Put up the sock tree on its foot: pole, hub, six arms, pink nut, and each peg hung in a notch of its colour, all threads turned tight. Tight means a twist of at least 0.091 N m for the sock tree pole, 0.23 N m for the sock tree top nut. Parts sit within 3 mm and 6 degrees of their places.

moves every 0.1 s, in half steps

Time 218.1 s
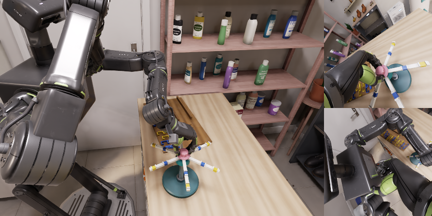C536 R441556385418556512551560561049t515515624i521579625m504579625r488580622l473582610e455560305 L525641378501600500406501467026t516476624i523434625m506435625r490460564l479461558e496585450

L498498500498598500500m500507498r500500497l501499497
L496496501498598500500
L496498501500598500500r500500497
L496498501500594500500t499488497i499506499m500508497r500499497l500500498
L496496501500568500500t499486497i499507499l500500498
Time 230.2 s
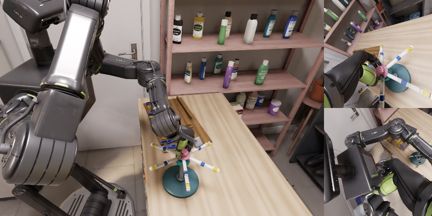C536 R441556385418556512551560561049t515515624i521579625m504579625r488580622l473582610e455561305 L525641378502600499438501422031t515477624i524431625m506431626r490460566l479461560e491590433

L498498502500502500500t500499500i500505500m500506500
Lt500501500i500505500m500506500
L498498502500506500500i500505500m500501500
L498498502500532500500t501492498i500502499m500503498l500500499e510486522
L496498501500560500500t501485497i499504499m500505498r500500497l501500498
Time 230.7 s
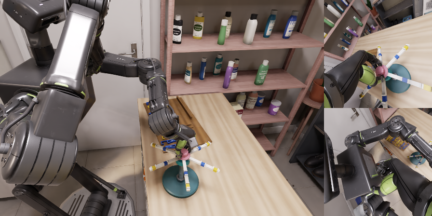C536 R441556385418556512551560561049t515515624i521579625m504579625r488580622l473582610e455561305 L525641378502600500430501429028t515477624i524434626m506434626r490460566l479461560e492588436

L498498502500584500500t501480495i499506498m500508497l501500497
L498498502500600500500i499508498m500508497r500500497
L498498502500606500500i499509498m500509497r500500497l501499497e520486592
L498498502500606500500r500500497
L498498500500606500500r500500497l501499498
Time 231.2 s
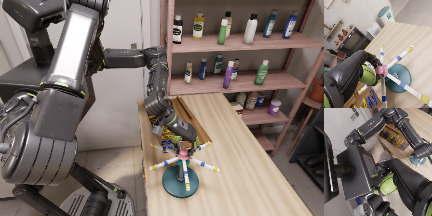C536 R441556385418556512551560561049t515515624i521579625m504579625r488580622l473582610e455560305 L525641378501600500403501524026t516475624i524434626m506434626r490460561l479460555e497585459

L498498500500606500500r500500497l500500498e503508579
L498498500500598500500e498498565
L498498500500588500500r500499497l500500498e496478542
L498498500500580502500e496474521
L498498500500574502500
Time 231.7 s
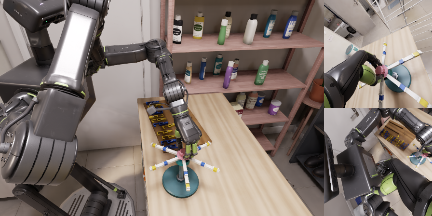C536 R441556385418556512551560561049t515515624i521579625m504579625r488580622l473582610e455560305 L524641378501600500449500586026t515474624i524434626m506434626r490460558l479460553e497582474

L498498500500570500500i499509497r499499499l500499499
L498498502500570500500
L498498502500576500500
L496498503500580500500r500498499l500499499
L496498503500584500500
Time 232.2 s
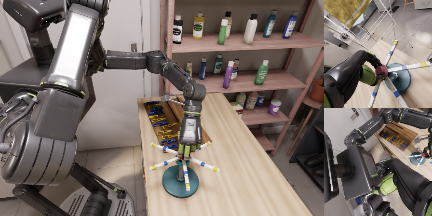C536 R441556385418556512551560561049t515515624i521579625m504579625r488580622l473582610e455560305 L525641377501600500516500599025t515475624i524434625m506434626r490458557l478459552e498593469

L498500502502590500500e496512407
L498500502500588500500
L498498502500576498500
L499498504500564498500
L499498504502540500500
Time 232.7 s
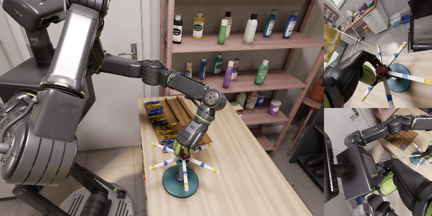C536 R441556385418556512551560561049t515515624i521579625m504579625r488580622l473582610e455560305 L525642377500600500581500559025t516475624i524434625m506435626r490457556l478459551e494594443

L497498505502516500500
L497498505
Lt499484496i498508498m500507497
Lt499483496m500508497
hold
hold
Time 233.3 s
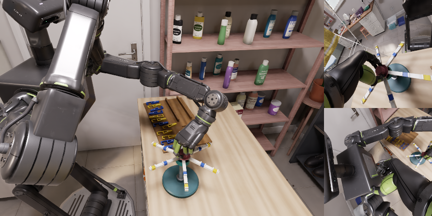C536 R441556385418556512551560561049t515515624i521579625m504579625r488580622l473582610e455560305 L525642377500600500583499556026t516475624i524434625m506434625r490457556l478459551e493593439

L497500505
hold
hold
L497498505t499485496i499508498m500507497
Lt500494499i500503499m500503499
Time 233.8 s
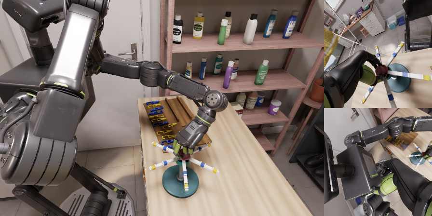C536 R441556385418556512551560561049t515515624i521579625m504579625r488580622l473582610e455560305 L525642378500600501583499556026t515475624i524434625m506434625r490457556l478459551e493593439

Lt500501500i500499500m500499500
L497498505500494498500t500503500i500497500m500497500
L497498505500470498500t500505500i500495500m500496500
L497498505500446500500t500506500i500494500m500493500r500501504l500500502e521506588
L497498505500424500500t500503500l500501503
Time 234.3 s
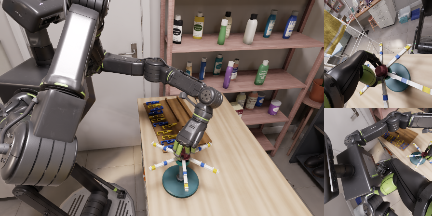C536 R441556385418556512551560561049t515515624i521579625m504579625r488580622l473582610e455560305 L525642378501600501568498573035t515479624i524429625m506429625r490457557l478459551e496594451

L496498503498410500500m501495500r500502507l501502506
L496498501498410498500e504484593
Re502504500 L496498501498414498500r500499503l500500503e501458567
L496496501498418500500r500500502l500500502
L498496500496426501500m500501500r500500502l500500502
